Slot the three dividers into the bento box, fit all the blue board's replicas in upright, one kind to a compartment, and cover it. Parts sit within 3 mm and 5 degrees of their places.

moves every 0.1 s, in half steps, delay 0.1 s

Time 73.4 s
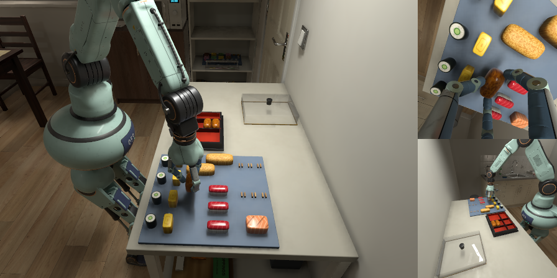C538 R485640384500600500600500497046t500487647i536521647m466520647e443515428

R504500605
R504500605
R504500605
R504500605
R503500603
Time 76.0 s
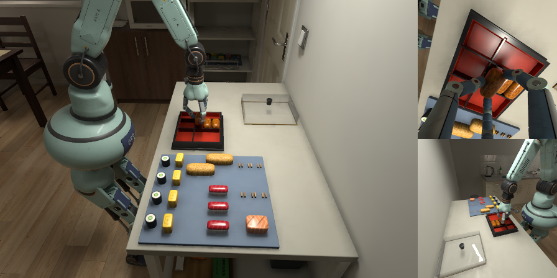C538 R488643471500600500600500495046t500487647i536521647m466520647e442507466

R500506500
R502504499
R504502499
R504504499
R502508499
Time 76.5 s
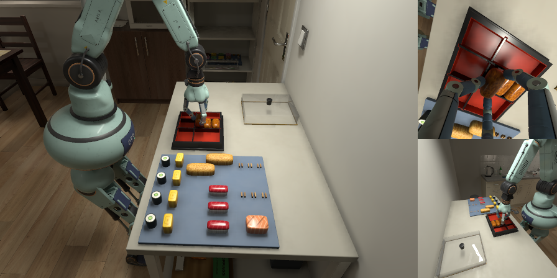C538 R489644470500600500600500495046t500487647i536521647m466520647e443508466

R500510500
R498510501
R498510501
R498508501
R500506500
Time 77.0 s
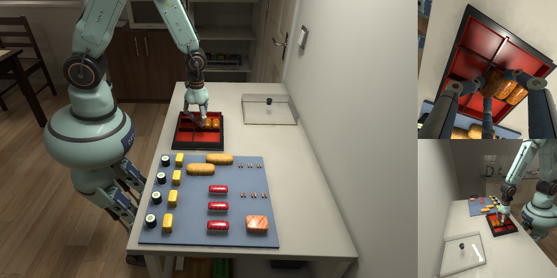C538 R489647470500600500600500495046t500487647i536521647m466520647e445509466

R500504500
hold
hold
Rt500498499i502501500m497502500
Ri503502500m496502500
Ri503502500
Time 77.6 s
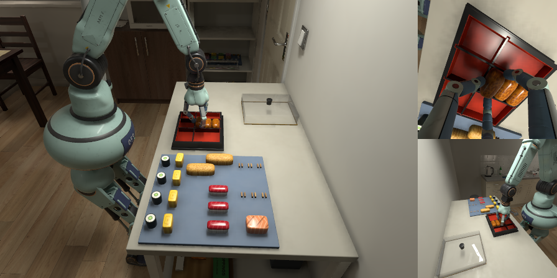C538 R489648471500600500600500495047t500487647i536521647m466520647e446509466

Rt500497500m496502500
Rt500496501
Rt500496501
hold
hold
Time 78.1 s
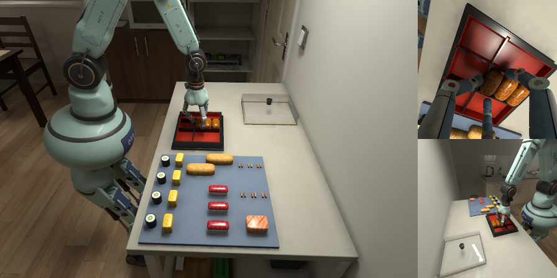C538 R489648471500600500600500495056t500482647i538523647m461523647e446509466

hold
hold
R500494500
R500486500
R500482500
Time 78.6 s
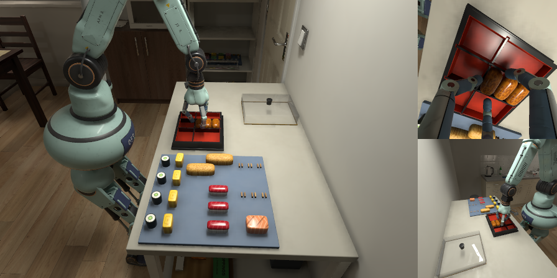C538 R489647471500600500600500495057t500481647i539523647m461523647e446509466

R500484500
hold
R500496500
hold
hold
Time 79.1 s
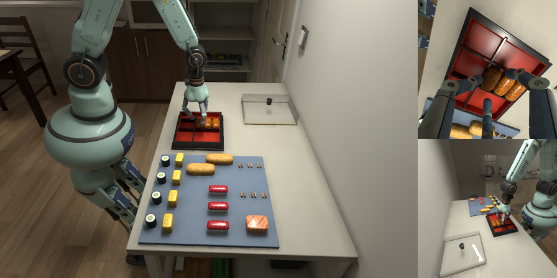C538 R489644471500600500600500495057t500481647i539523647m461523647e443507466

Rt500498500i492495500m508495500
hold
Ri492495500m508496500
Rm505497500
hold
hold
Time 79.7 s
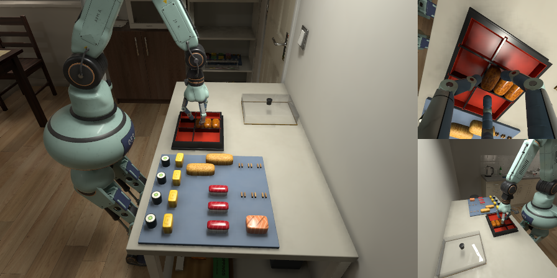C538 R489644471500600500600500495045t500479647i530518647m469518647e443507466

hold
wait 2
R499494496
R497486488
R493490475
R489496459
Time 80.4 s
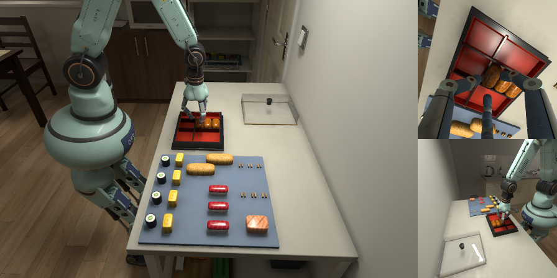C538 R488642469500600500600500495043t500479647i530517647m471517647e442506465

R486500442
R482500424
R475500409500502500500
R473500400
R469500394
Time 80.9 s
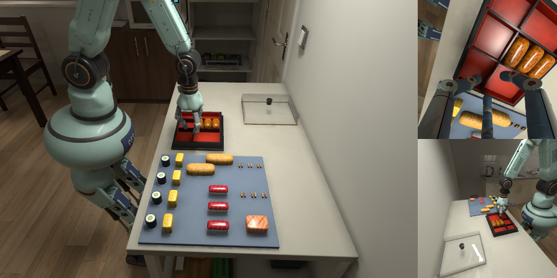C538 R483642449501600501600499494043t500479647i530517647m471517647e439505458

R470500396498502501500
R474500405
R478502419
R482502432
R485502446
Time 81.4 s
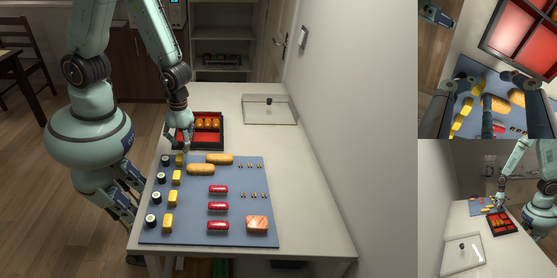C538 R476642424501600501600499493043t500479647i530517647m471517647e437505448

R491504461
R493506475
R496506486
R499502496
hold
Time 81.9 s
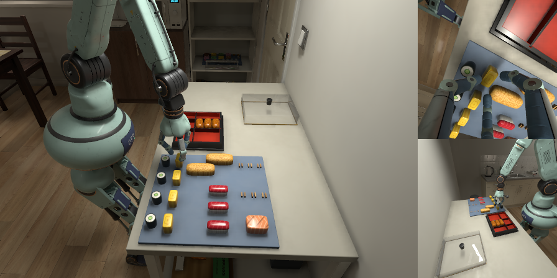C538 R474643416500600500600500493043t500479647i530517647m471517647e437506443

R500500500500502500500
hold
R500500500
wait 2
R501510502
R502518501500502500500
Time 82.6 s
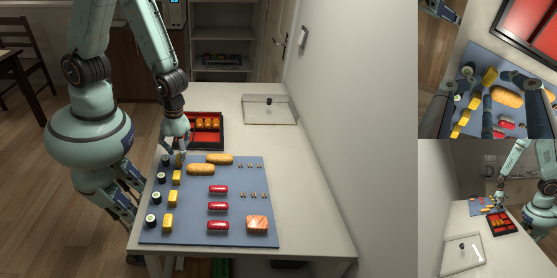C538 R474643416500600500600500492043t500479647i530517647m471517647e437506443

R502524499501504502500
R502524499500504500500
R502522499
R500516500
R500508500
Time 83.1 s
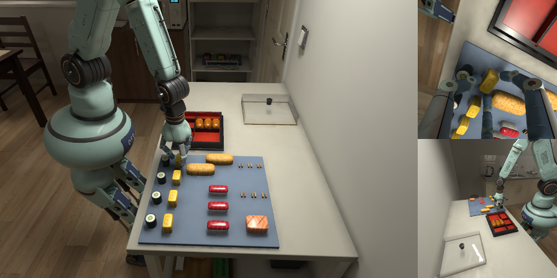C538 R474649416500600500600500490043t500479647i530517647m471517647e441510441

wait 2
Rt500502500i497499500m502499500
hold
Rt500502500i498498500
Rt500503500i498498500m502499500
Rt500503500i497498500
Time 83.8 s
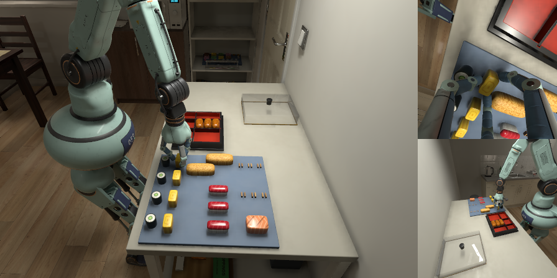C538 R474650416500600500600500490039t500481647i527516647m472516647e442510440

Rt500503500m502499500
Rt500503500i497498500
Rt500504499i496498499
Rt500505499m502499501
Rt500505498
Ri496497499m502499500
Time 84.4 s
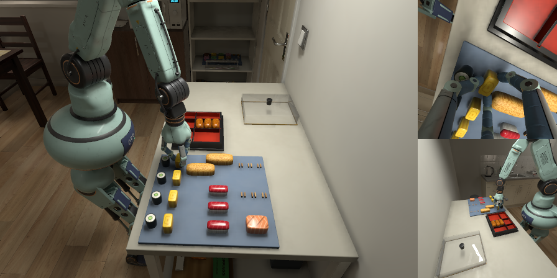C538 R474650416500600500600500490035t500484647i525515648m473516647e442510440

Rt500502498i497496499
R500500500t500501499i497495499
R500488500
R500474500
R501464502
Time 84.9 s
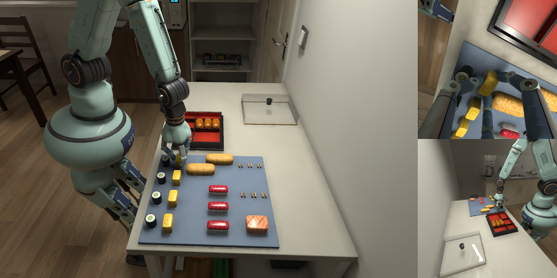C538 R474649416500600500600500490035t500484647i526514648m473516648e441509441

R501460504t500501500
R505464511t500502500
R512470522
R517484533t500504499
R520494542t500504498
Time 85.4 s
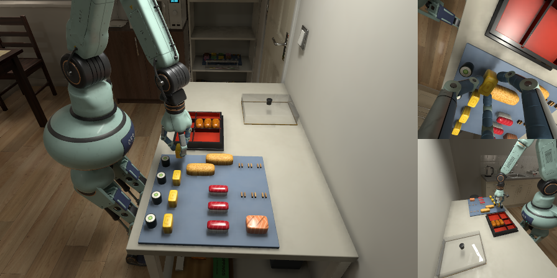C538 R476639419500600500600500490035t500483648i526514648m473516648e435505446

R525498553501498502500
R532500566
R538500579500498500500
R542500588
R543500590502496499500
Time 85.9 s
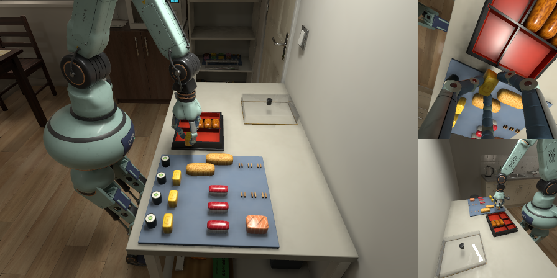C538 R483639435499600500600501491035t500484647i526514648m473516648e437505453

R546500593502496499500
R546500593502496499500
R546500593502496499500
R543500590
R542500586502498499500
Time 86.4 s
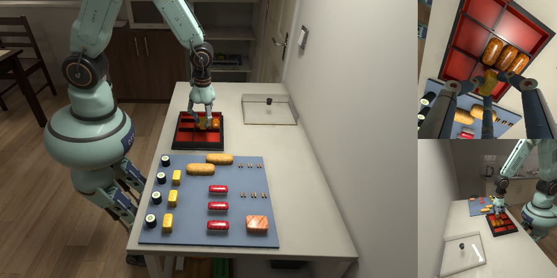C538 R496639460499600500600501495035t500484647i526514648m473516648e443507462

R538500579501496498500
R533502568
R525502555
R522502544
R517504531
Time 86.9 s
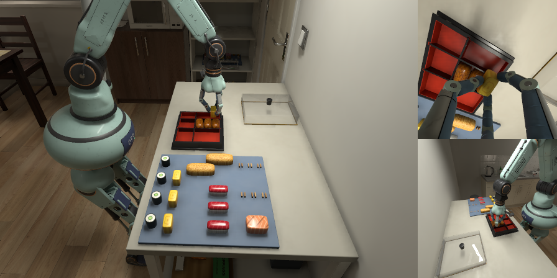C538 R505639480500600500600500497035t500484647i526514648m473516648e448511470

R510508520
hold
R501502504
R500500500
hold
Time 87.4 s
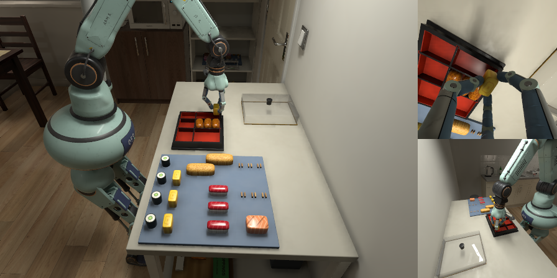C538 R508640485500600500600500497035t500484647i526514648m473516648e451513472

hold
R500504500500502500500
R500508500500504500500
R500514500500504500500
R500516500
R500514500
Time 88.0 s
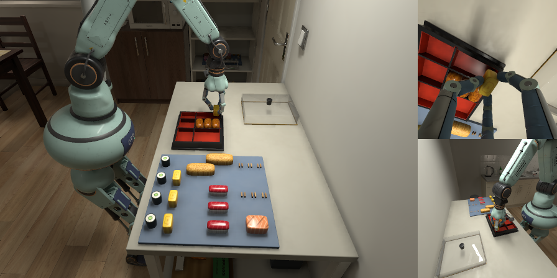C538 R508642485500600500600500494035t500484647i526514648m473516648e452514472

R500514500
R500516500
R500516500
R500514500
R502510499
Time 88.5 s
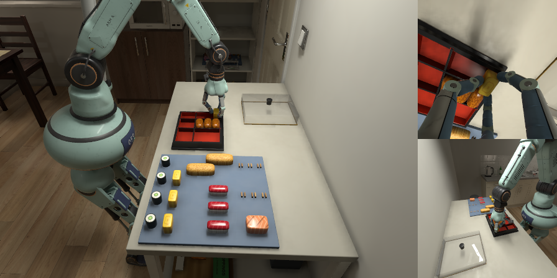C538 R508646485500600500600500494035t500484647i526514648m473516648e454516473

R502508499
R504506499
hold
Rt500501500i498498500
Rt500502499i498498499
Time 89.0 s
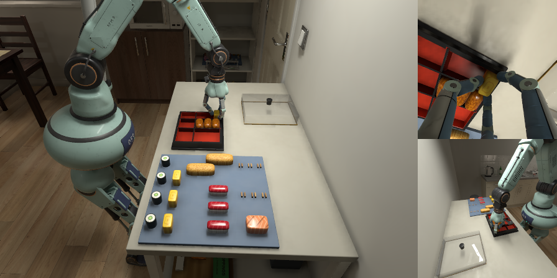C538 R508648485500600500600500494035t500484647i526513648m474516648e456517473

Rm501500500
Rt500503498
Rt500504498
Rt500498499i502501500m497501500
Rt500498499m498501500
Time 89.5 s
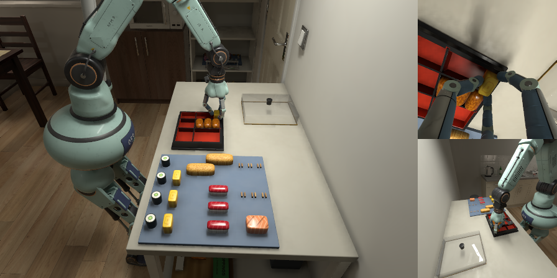C538 R509648485501600500600499494035t500484647i526513647m474516648e456517473

hold
Rt500497500i502501500m497501500
Rt500496501
Ri503501500m496501500
Ri503501500m496502501
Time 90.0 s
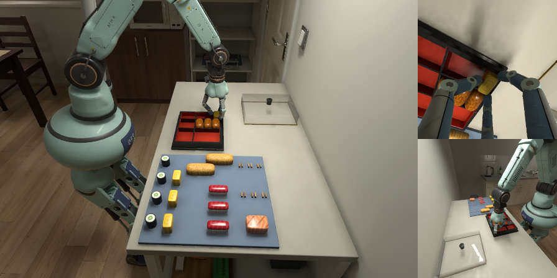C538 R509648485500600500600500494040t500480646i527514647m472516647e456517473

Ri504502501
Ri504502501m498502501
Ri504502501
Ri503502501m500502501
hold
Ri502502500m501502500
R501496502i501502500m501501500
R501484502i500502500
R498472494i499500499
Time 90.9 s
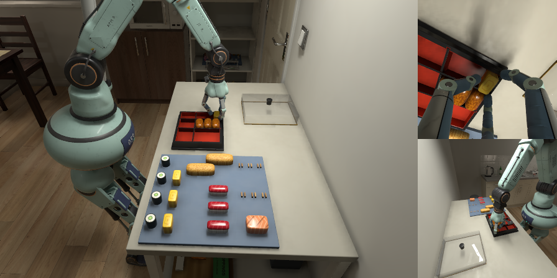C538 R508647485500600500600500494047t500478647i532517648m471519648e455517473

R495474481t500501500m499499499
R489482466
R481492451
R476496436
R470500421m499500500
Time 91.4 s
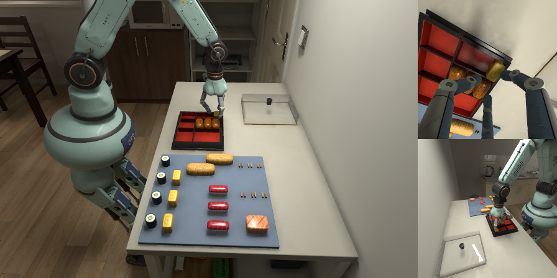C538 R506642478501600500600500494045t500479647i531517647m470518647e451513469

R465500410
R461500403
R462500398
R462500398499498502500
R463500400
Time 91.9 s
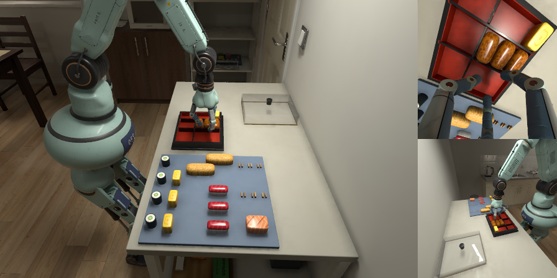C538 R497642454501600501600499494046t500479647i531517647m469518647e445509459

R462500398
R462500398
R462500398
R463500400498498501500
R463500400
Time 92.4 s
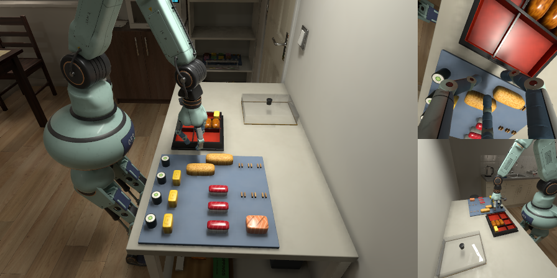C538 R486642426500600501600500495046t500479647i531517647m469518647e441508448

R464500406
R469500417
R475500430
R479502444
R484504457
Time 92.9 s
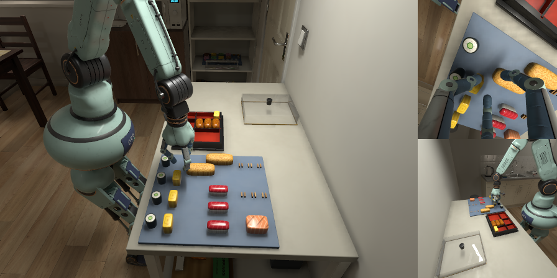C538 R477642402500600500600500496046t500479647i531517647m469518647e439509437

R490506470
R493506481
hold
hold
R500500500
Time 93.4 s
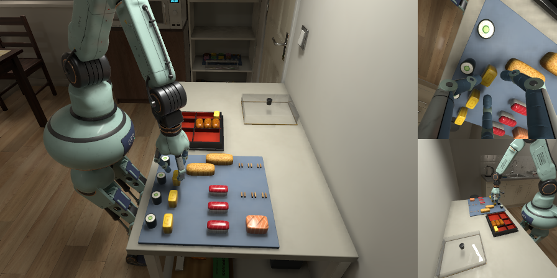C538 R474643395500600500600500496046t500479647i531517647m469518647e439511433

hold
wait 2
R500510500
R500518500
R500522500
R500524500
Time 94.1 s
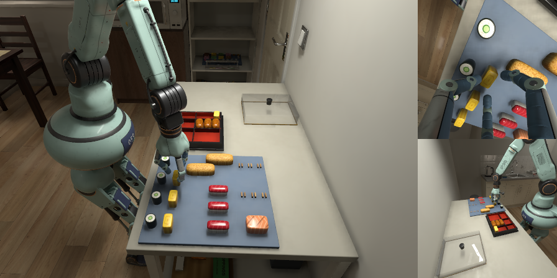C538 R474645395500600500600500496046t500479647i531517647m469518647e440512432

R500522500
R500516500
R500510500
hold
hold
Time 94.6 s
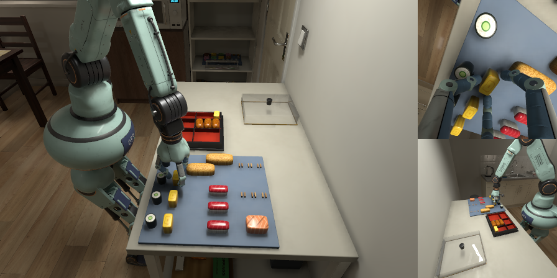C538 R474650395500600500600500496046t500479647i531517647m469518647e442514430

hold
Rt500502501i498499501m502499501
hold
Rt500503500m502499500
Rt500504499i497499500m503498500
Ri496498499m503498499
Rm503498500
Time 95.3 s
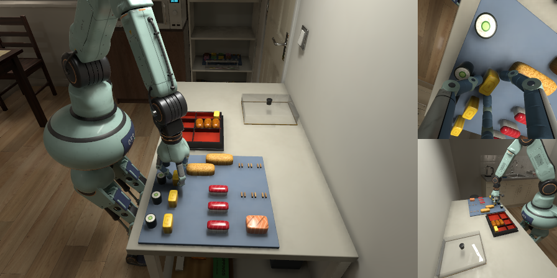C538 R474650395500600500600500496041t500482647i529516648m471517648e442514430

Ri497498500m503498500
Rt500502500i497499500
Rm504498500
Rt500503499m504498499
Rt500503499
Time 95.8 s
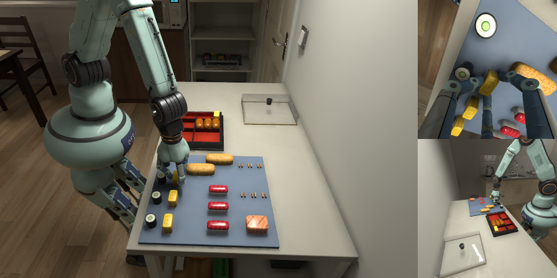C538 R474650395500600500600500496036t500484647i527515648m474515648e442514430

hold
R500498500i497498499
R500486500t500503498
R500472500
R501462502
R502458506
